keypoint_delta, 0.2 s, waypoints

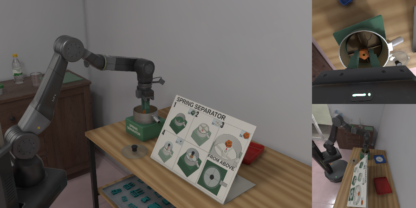R -53 652 1554, 0 100 0, 42 0 -91, 27. Base. Camera 777, 0 37 93, 100 0 0

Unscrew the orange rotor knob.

R500498499494500511504500490 B500500500
